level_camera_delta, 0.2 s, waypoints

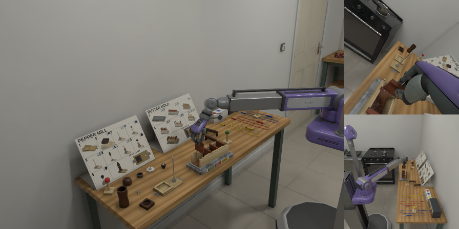R 111 833 1473, 3 100 2, -78 3 -62, 5, tips 15 37 123, 21 56 121, 3 57 123, -8 31 78, -18 32 71. Base. Camera 1865, -2 40 91, 100 5 0

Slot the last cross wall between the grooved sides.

R500512500500500500495t501516494i500492497m501495498r500500500l500500500 B500500500
